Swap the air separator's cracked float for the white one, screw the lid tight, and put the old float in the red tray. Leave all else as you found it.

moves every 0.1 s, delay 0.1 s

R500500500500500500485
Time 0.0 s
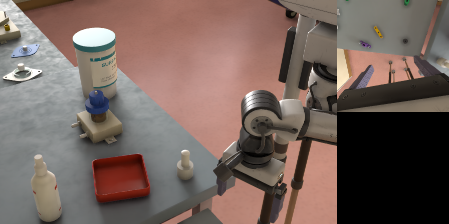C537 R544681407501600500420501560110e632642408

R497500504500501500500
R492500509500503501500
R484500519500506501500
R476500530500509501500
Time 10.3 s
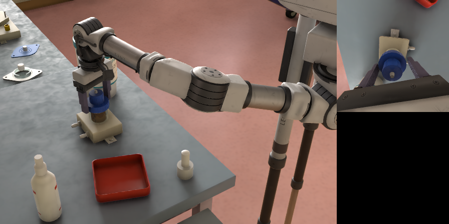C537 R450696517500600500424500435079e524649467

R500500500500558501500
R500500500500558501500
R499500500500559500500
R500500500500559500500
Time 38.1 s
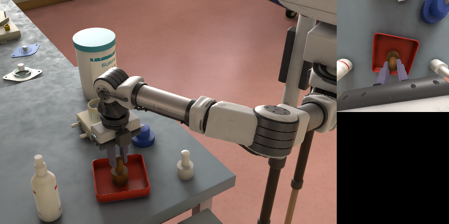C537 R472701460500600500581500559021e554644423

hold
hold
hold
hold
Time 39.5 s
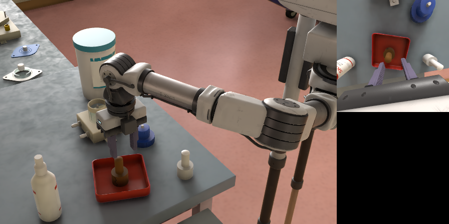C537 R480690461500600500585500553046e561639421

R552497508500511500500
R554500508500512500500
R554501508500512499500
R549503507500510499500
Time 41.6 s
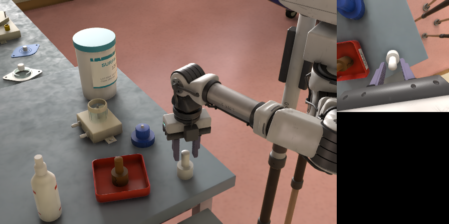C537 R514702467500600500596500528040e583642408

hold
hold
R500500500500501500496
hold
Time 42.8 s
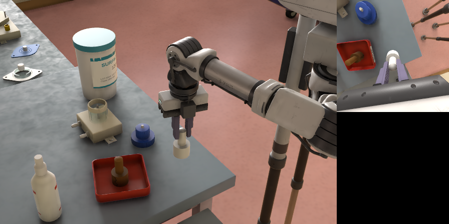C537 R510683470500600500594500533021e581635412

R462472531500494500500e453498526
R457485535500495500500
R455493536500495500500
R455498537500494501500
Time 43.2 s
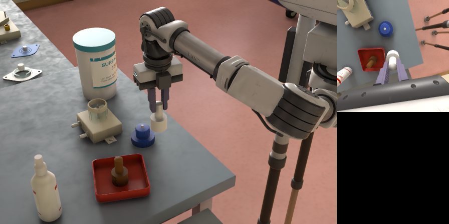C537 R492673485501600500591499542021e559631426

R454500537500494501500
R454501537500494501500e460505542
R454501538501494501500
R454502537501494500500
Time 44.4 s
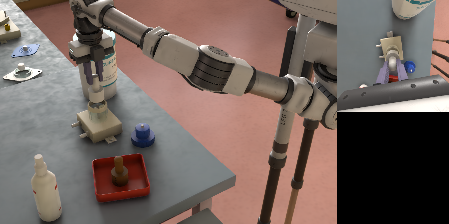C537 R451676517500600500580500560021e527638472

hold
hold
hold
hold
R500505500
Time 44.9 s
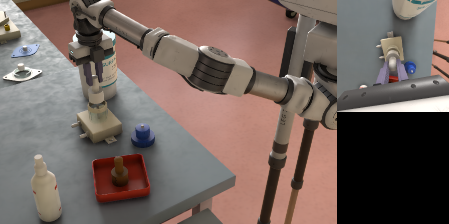C537 R450676517500600500580500560021e527638472

R500510499
R500513499
R500513500
R500514500
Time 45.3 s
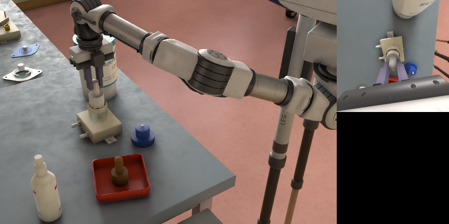C537 R450681517500600500580500560021e527640470

R500517500
R500520500
R500522500
R500520500
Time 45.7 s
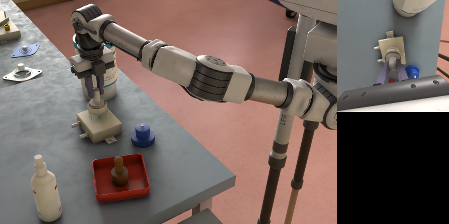C537 R450689517500600500580500560021e526643468

R500515500
R500509500500499500500
R500505500
hold
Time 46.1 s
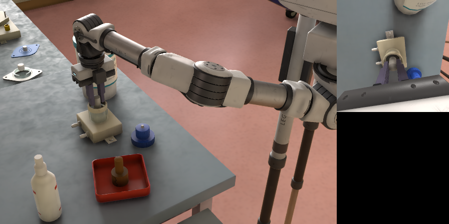C537 R450693517500600500580500561021e526644467

hold
R500502500500500500515
hold
hold
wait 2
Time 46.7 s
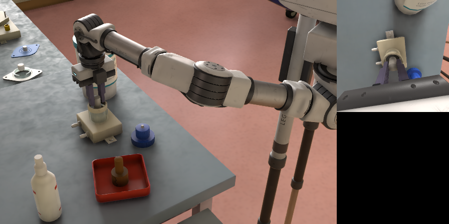C537 R451694517500600500580500561035e526645467

hold
R500495500500500500540
R500489500500500500540
R501482499500501500540
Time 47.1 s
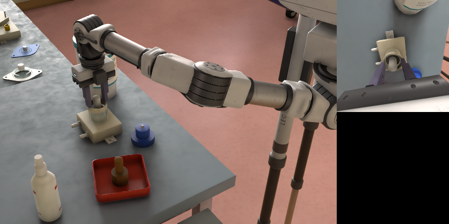C537 R450693517500600500579500561057e526644467

R504476498500503500528
R514475494500506500500
R528480488500509500500
R541489482500512500500
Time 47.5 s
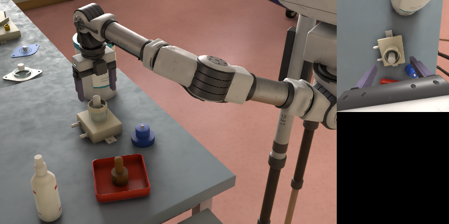C537 R453685516500600500582500557092e527640466

R548496479500514500500
R549505478500515500500e526497450
R548516479500515499500
R539527483500514499500
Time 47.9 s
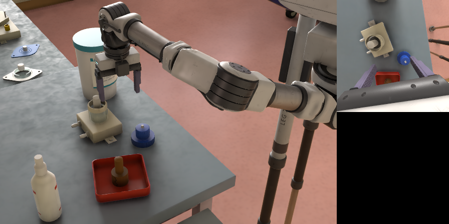C537 R473683507499600500592501539092e540636443

R527536488500513499500
R516536494500511499500
R508528497500508499500
R502517499500505500500
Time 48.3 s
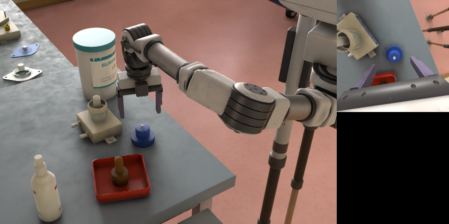C537 R483695503500600500597500524092e544640435

R500509500
R500505500500501500500
hold
hold
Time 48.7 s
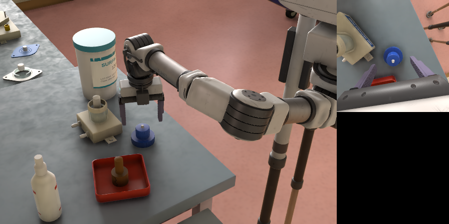C537 R484700503500600500598500519092e543643434

hold
R500507500500500500490
R500515499
R500525499
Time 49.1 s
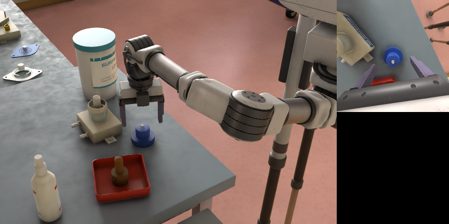C537 R484703503500600500598500519085e543644434

R500530500
R500528501
R500521500
R500512500
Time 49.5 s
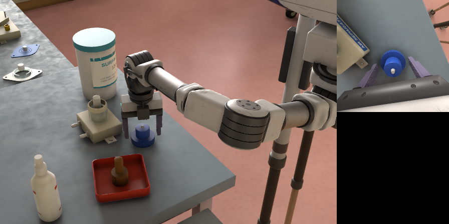C537 R484713503500600500598500519082e542648433

R500507500500500500480
hold
hold
hold
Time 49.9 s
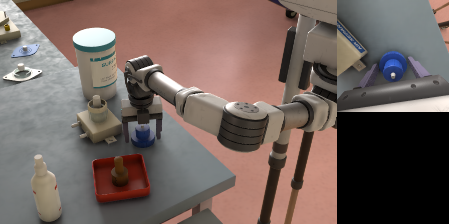C537 R484716503500600500598500519067e542649433

hold
R500500500500500500493
hold
R500500500500500500504
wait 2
R500492500
R500483500500499500500
R499469501500495500500
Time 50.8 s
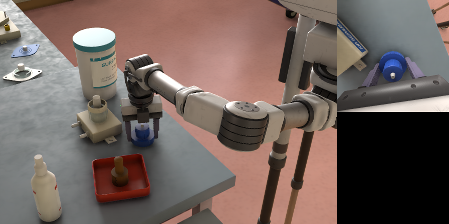C537 R484714503500600500598500519067e542649433

R496459501500491500500e503484505
R491450504500489500500
R485448507500489500500
R476451512500488500500
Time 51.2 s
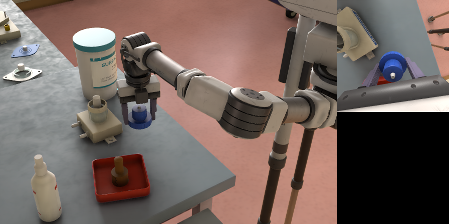C537 R480694504500600500595500533067e542640438

R467459515500488500500
R458472519500488500500
R453483521500488500500
R454494521500488500500
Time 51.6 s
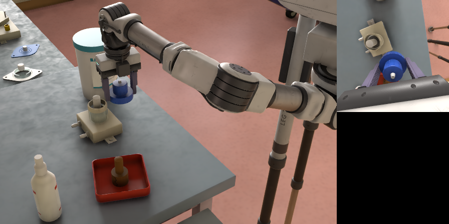C537 R464681511501600500587499549067e534636455

R458502519500489500500
R469508513500491501500
R481510508499494501500
R492508503
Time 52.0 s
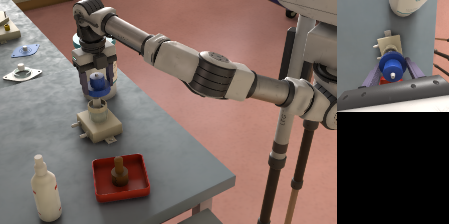C537 R451682517500600500580500560067e527640470

R497505501500499501500
R499503500
hold
hold
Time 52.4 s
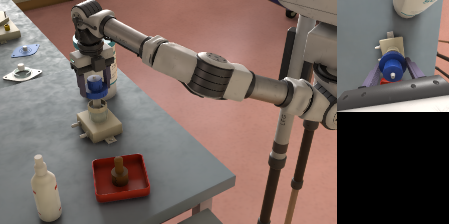C537 R450684517500600500580500560067e526641470

R500500500
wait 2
R500504499
R501510499
R501515499
R500516500
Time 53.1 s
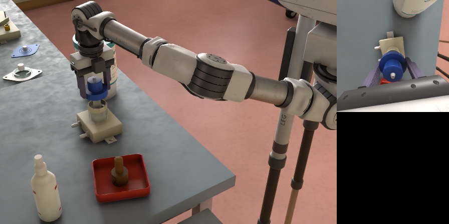C537 R450685517499600500580500560067e526641469

R500515500
R500513500
R500510500
R500507500
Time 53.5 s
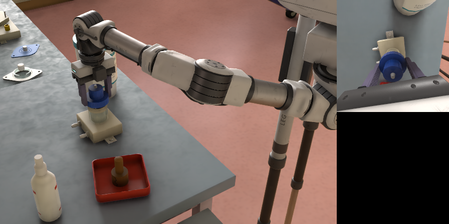C537 R451692517500600500580500560067e526644467

R500504500
R501503499
hold
hold
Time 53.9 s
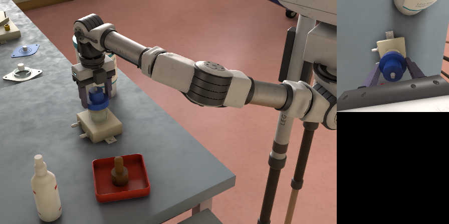C537 R450693517499600500580500560067e526644467

R500503499500513499500
R500503499499529500500
R500503499499544500500
R500503499499553500500
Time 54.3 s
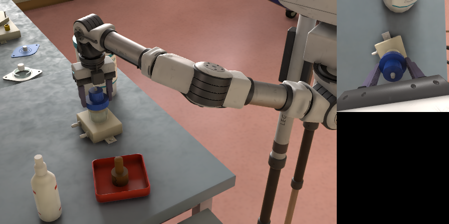C537 R451693517500600501596500529067e525646467

R500503499499558501500
R500503499499559501500
R500502499499559501500
R499502499500560502500
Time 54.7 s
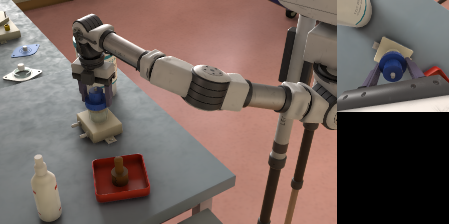C537 R451694517501600500591499459067e525647467

R499502499500560502500
R499502499500559502500
R499502499501559503500
R499502499501560503500
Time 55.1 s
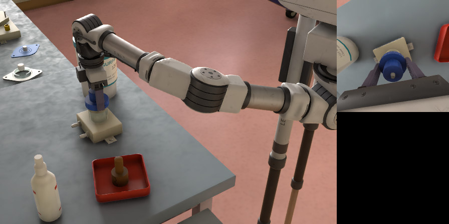C537 R451694517502600499521499402067e524649467

R499502499501560502500
R499502500502559502500
R499502500502559502500
R499502500502560501500
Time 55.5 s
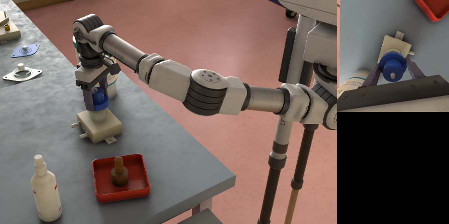C537 R451694517501600499450499413067e524651467

R499502500502560501500
R499502500502559501500
R499501500501559501500
R499501500501560501500
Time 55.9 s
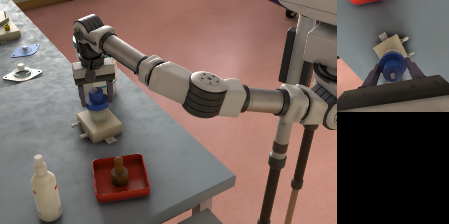C537 R451694517500600499401500489067e523652466

R500501500501560501500
R500501500501559501500
R500501500501559501500
R500501500501559501500
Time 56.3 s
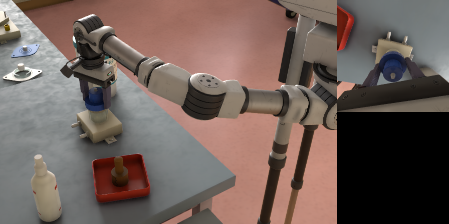C537 R450694517500600499426501567067e523653466

R500501500501559501500
R500501500501558501500
R500501500501559501500
R500501500501557500500
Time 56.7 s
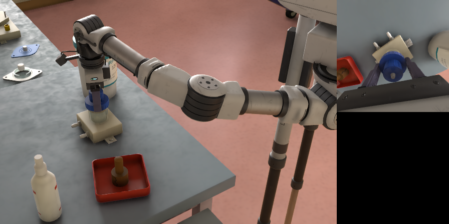C537 R450694517500600499500501600067e523654466

R500501499501549500500
R500501499501538500512
R500501499501522500500
R500501499501509500500
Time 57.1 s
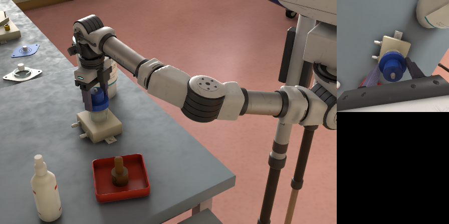C537 R450694517500600499551501586067e523655466

hold
hold
hold
hold
hold
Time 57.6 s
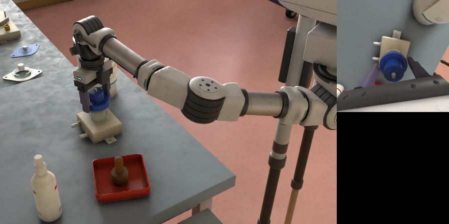C537 R450695517500600500554500584079e523655466

R500500500500483500500
R500499500500465500500
R500499500500452499500
R500500500500446499500
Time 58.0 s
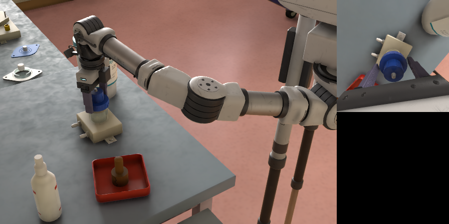C537 R450694517500600500525500597079e523655466

R500500500500442499500
R500500500500441500500e500500499
R500499500500441500500
R500500500500441499500
